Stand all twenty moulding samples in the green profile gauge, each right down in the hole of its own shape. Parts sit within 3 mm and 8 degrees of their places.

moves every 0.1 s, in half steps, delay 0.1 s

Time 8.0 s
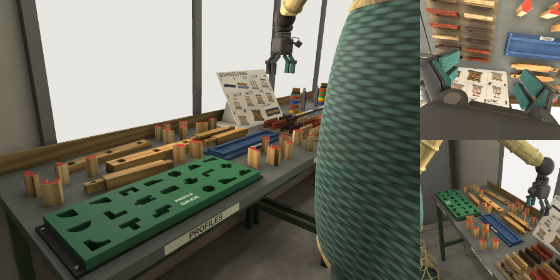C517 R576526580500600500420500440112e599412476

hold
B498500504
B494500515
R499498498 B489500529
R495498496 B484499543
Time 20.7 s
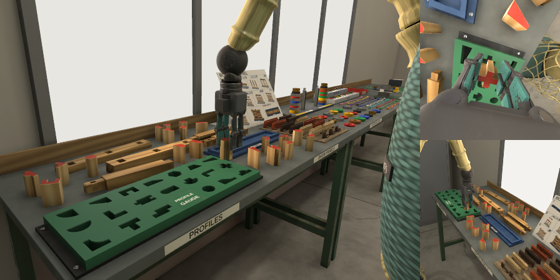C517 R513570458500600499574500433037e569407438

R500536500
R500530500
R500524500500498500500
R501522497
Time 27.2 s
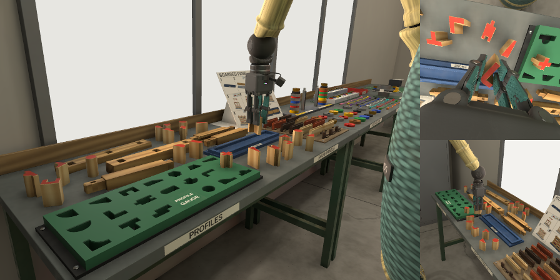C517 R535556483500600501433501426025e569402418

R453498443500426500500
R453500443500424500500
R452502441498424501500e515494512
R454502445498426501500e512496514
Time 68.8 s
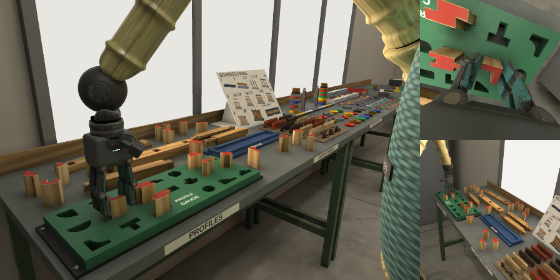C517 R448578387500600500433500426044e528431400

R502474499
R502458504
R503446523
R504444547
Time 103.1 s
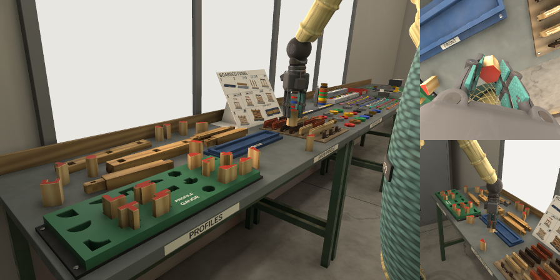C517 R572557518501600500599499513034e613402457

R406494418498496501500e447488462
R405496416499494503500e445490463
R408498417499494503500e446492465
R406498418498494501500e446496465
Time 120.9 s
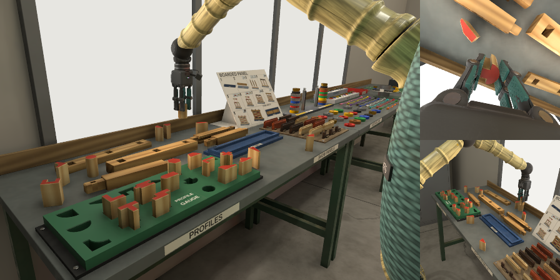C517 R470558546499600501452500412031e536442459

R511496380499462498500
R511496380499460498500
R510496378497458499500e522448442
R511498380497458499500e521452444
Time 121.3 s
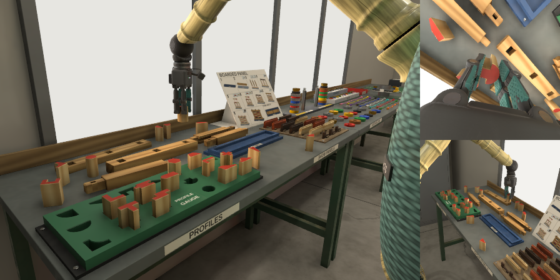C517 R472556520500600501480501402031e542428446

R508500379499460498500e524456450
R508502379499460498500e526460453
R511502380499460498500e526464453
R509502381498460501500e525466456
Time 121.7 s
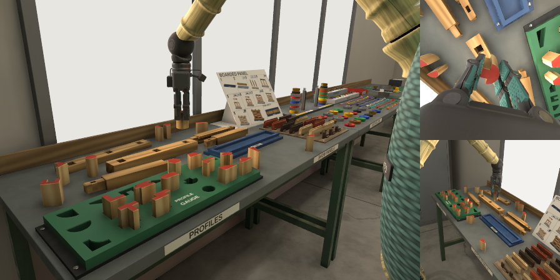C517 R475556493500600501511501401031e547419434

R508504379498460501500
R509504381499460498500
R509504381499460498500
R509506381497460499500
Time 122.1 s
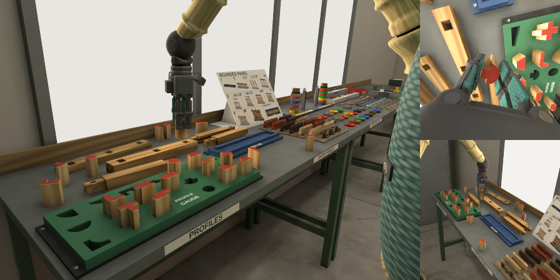C517 R477557467500600501541501409031e551413424

R510506383497460499500
R510506383498462501500e512484458
R510506383498466501500e509486453
R508506393499476498500e508492458
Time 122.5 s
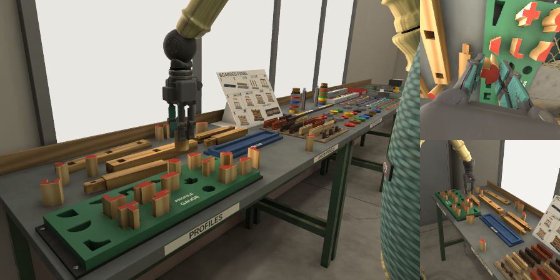C517 R479559441500600500566501425031e554409413

R506506410499484498500e505496461
R503504436e503496471
R502502461498498501500e501496484
R503502483
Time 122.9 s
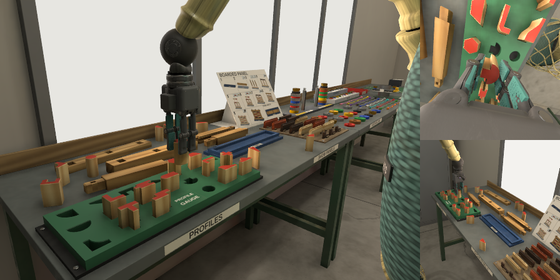C517 R480559424500600501574500432031e555408407

hold
hold
hold
hold
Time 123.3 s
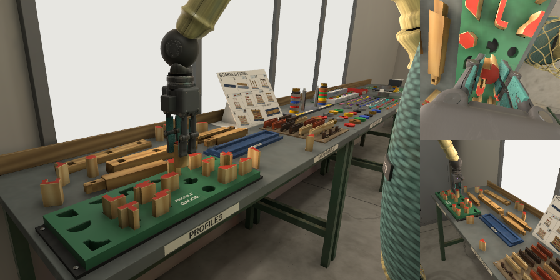C517 R481560422500600500574500432031e555408406

R511504512
R522512525
R523534528
R522552525
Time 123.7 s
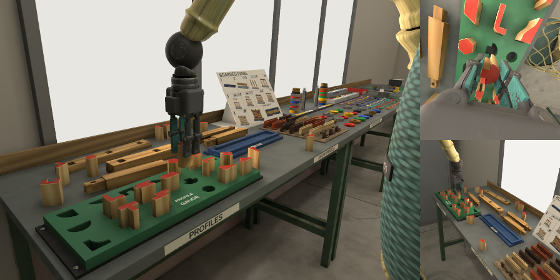C517 R484563426500600500574500432031e554409410

R511556512500498500500
R504548503
R502536499
R502530499
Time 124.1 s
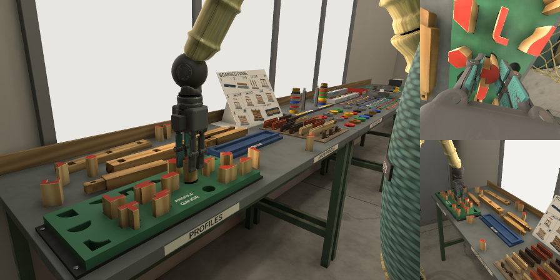C517 R486574428500600500574500433031e548414414

R500526500
R500524500
R500512500
hold
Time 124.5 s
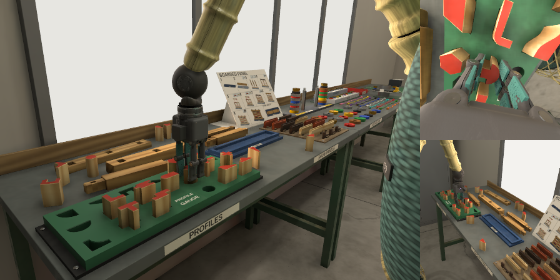C517 R486579428500600500574500433031e545416415

hold
R500502500500500500510
R500500500500500500509
R500496500
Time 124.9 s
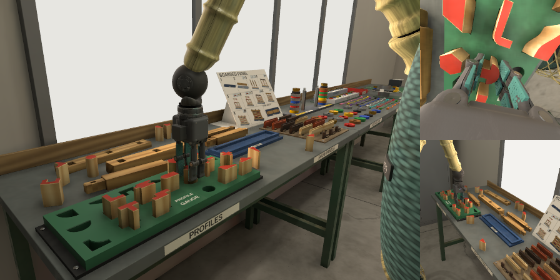C517 R486579428500600500574500433040e544416415

R500490500
R500478500
R503464501
R511448508500496500500e541470493
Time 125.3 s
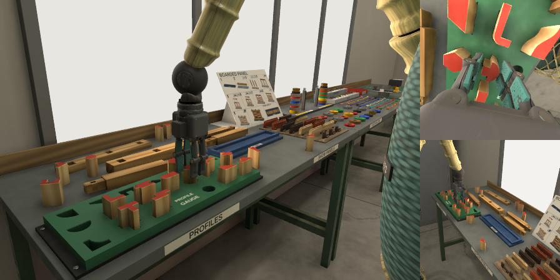C517 R486574428500600500574500433040e548414414

R524442521500488500500
R549452543500472500500
R570470563499456498497
R581486575499446498500
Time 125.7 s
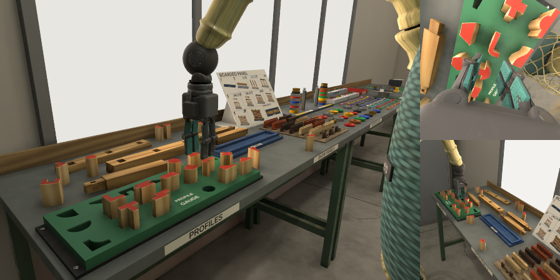C517 R496564437500600500586500450040e562406423

R584496576502442499500
R583502574502442499500
R585508574502442499500
R584516576502442499500e569506582
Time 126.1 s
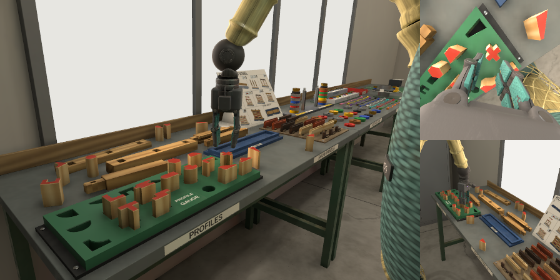C517 R514564454499600500600501492037e579405444

R583518574501444497500e567510578
R573518564501454497500e559512567
R561516554502466499500e548510550
R542512539502480499500e531506529
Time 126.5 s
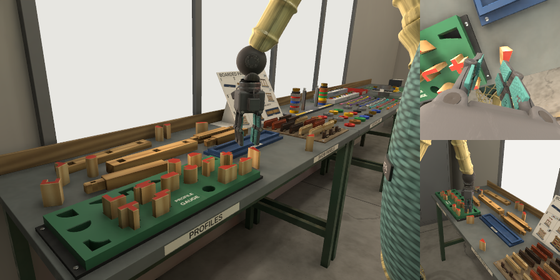C517 R531568469499600499596501527037e593407460

R525506523
R510502511
hold
hold
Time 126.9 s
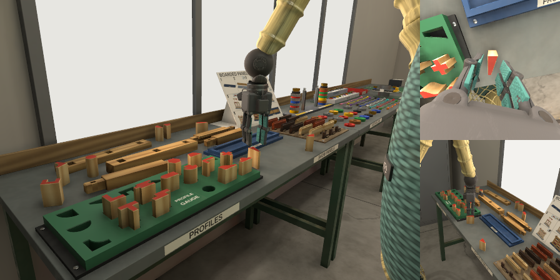C517 R534569472500600500595500530037e595408462

hold
hold
R500512500
R500526500500498500500
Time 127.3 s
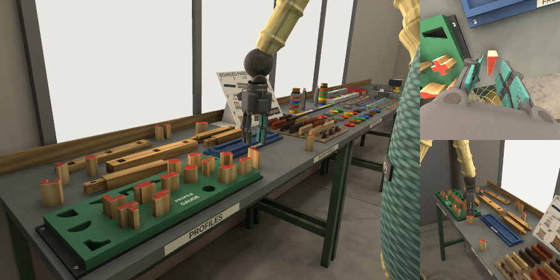C517 R534570472500600500595500530037e594408462

R500540500
R500546500
R500536500
R500522500
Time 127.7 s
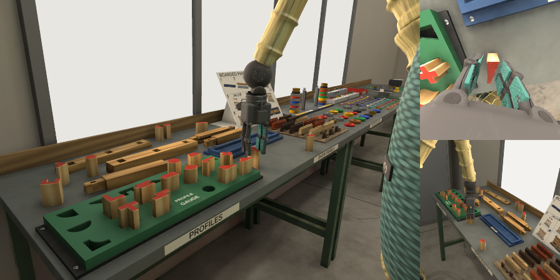C517 R534579472500600500595500531037e585412464

R502510499
hold
hold
R499498498500500500478
hold
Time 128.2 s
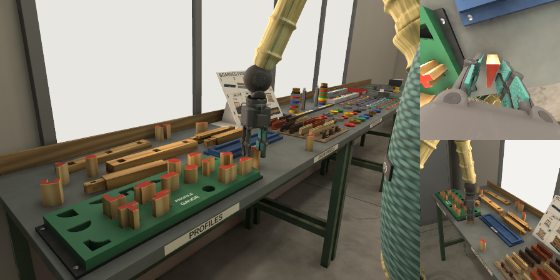C517 R534580472500600500595500531037e584413464

R500500500
R500500500
R500496500
R500480500
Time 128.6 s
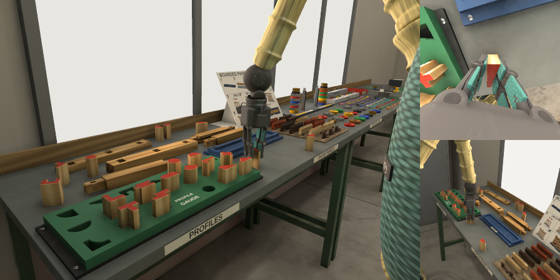C517 R534580472500600500595500531021e584413464

R499458498500500500490
R498428496
R492408497500504500500
R475418495500522500500
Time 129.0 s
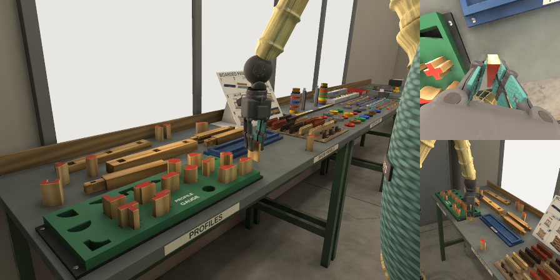C517 R533568472500600500595500530021e599407462

R455442491500542500500
R435468488499560498500e449484439
R427486485499570498500e420490435
R425496485500576500500
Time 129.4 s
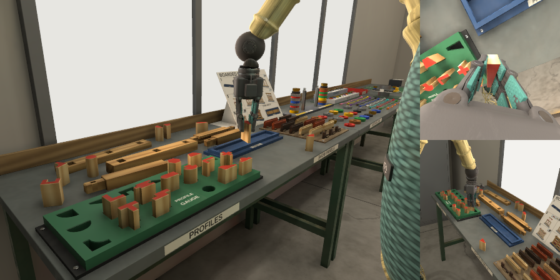C517 R523557470501600500600499495021e590403449

R424502487501578502500
R424506487501576502500
R426506486501574502500
R430506486501568502500
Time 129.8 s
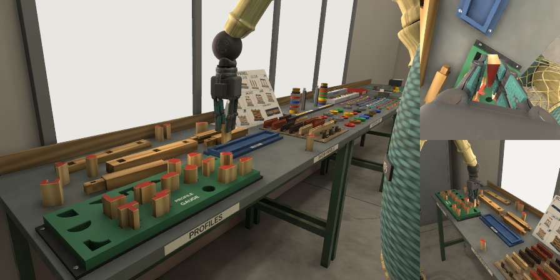C517 R506558467501600500580500440021e571405435

R435506488501560502500
R451506491500538500500
R465504493500518500500
R482502496
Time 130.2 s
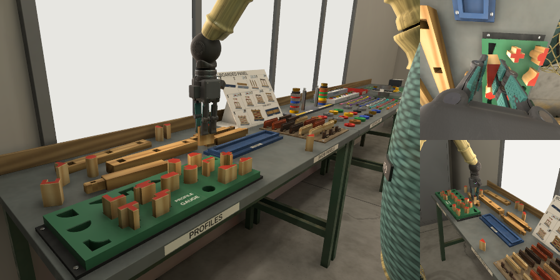C517 R493559465501600500552500415021e560409427

hold
hold
hold
hold
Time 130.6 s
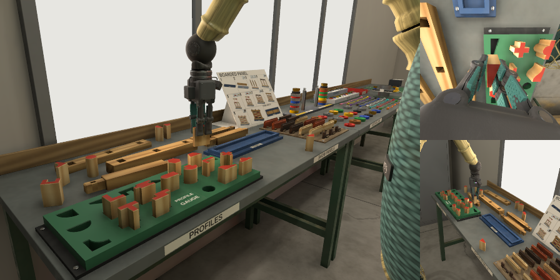C517 R492559464500600500551500414021e559409427

R516506510
R531516518500498500500e508500516
R532538519e494510523
R526558516500498500500
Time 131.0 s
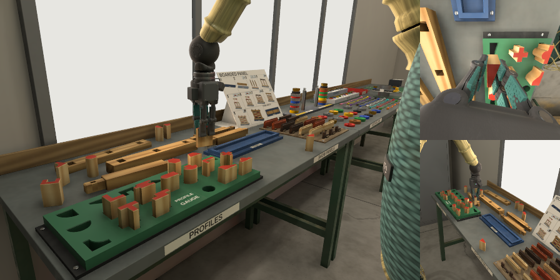C517 R496562467500600500552500414021e559410431

R513564507
R504556503
R502540499
R499530498
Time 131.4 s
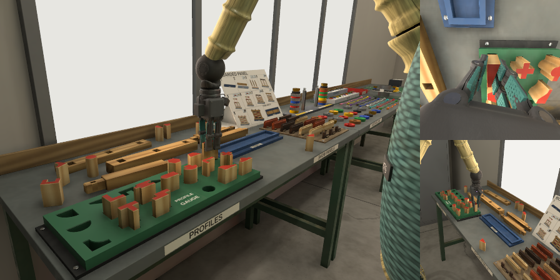C517 R499574468501600500552500415021e554414436

R500528500
R500524500
R500520500
hold
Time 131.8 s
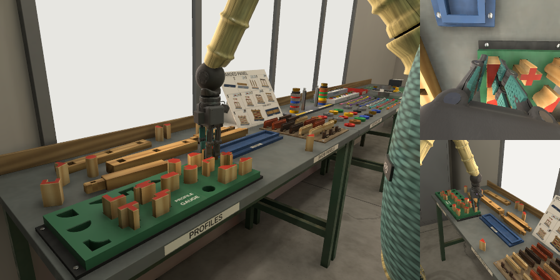C517 R498579468501600501552500415021e550417437

hold
hold
R500502500499500503500
R500482500
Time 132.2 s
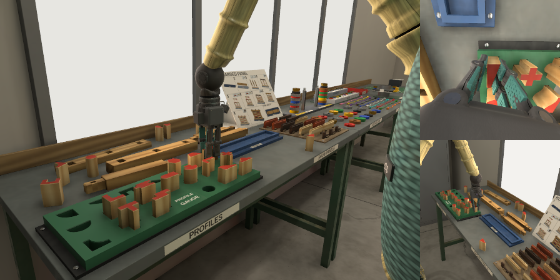C517 R498579468501600501552500415021e551417436

R500448500
R496420497
R482424487501502502500e531466459
R469446478
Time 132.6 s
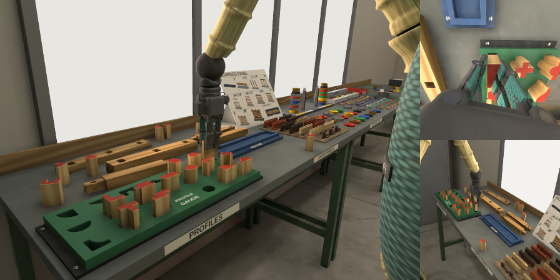C517 R498567468500600500552501415021e559410431

R465474480
R475492486
R489500492
hold
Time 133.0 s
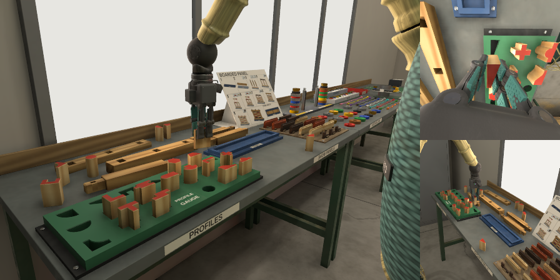C517 R492562464500600500552500414021e558410427

hold
R500500500
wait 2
R516506510
R531514518
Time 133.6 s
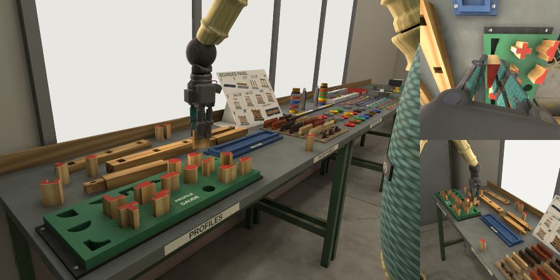C517 R492562464500600500552500414021e558410428

R535538520
R527558518500498500500
R513556509
R505538502
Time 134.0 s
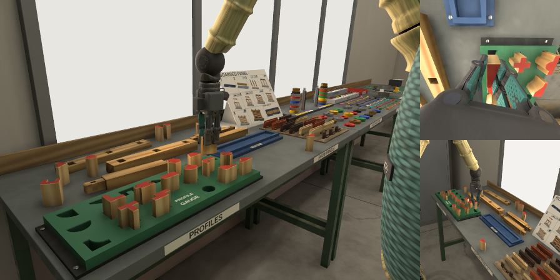C517 R498572468500600500552500415021e555414436

R504516498
hold
hold
hold
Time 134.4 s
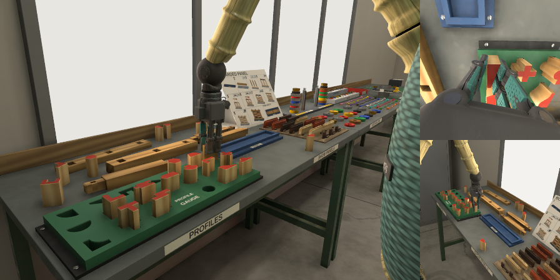C517 R499575468500600500552500415021e554415436

R498502501
R498506501
R500508500
R499508498
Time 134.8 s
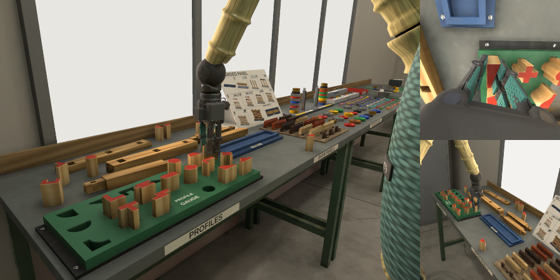C517 R499576469500600500552500415021e553415437

R499510498
R500510500
R502510499
R502510499
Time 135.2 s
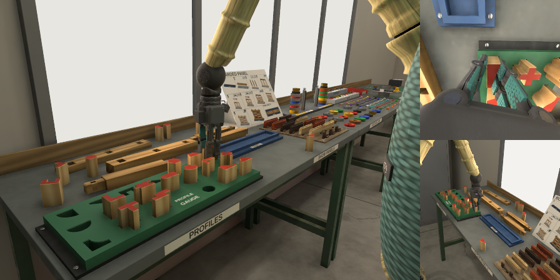C517 R499579468500600500552500415021e552417438

R500510500
R500500500
hold
hold
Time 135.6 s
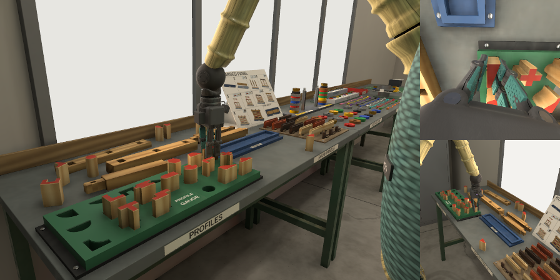C517 R499579469500600500552500415021e552417438

hold
hold
hold
hold
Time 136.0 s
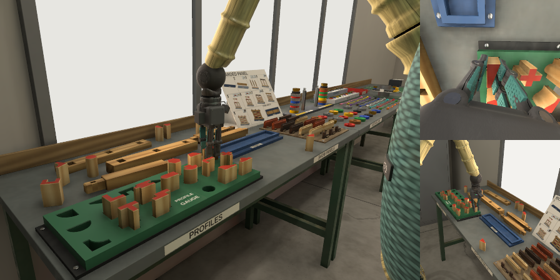C517 R499579469500600500552500415021e552417438

hold
R500502500
hold
hold
R500504500
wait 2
R500502500
R503502501
hold
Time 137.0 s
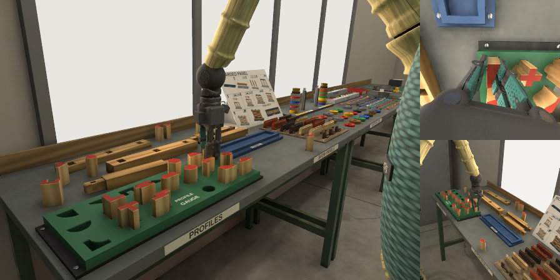C517 R499579469500600500552500415021e552417438

R502504499
R501504497
hold
R499502498
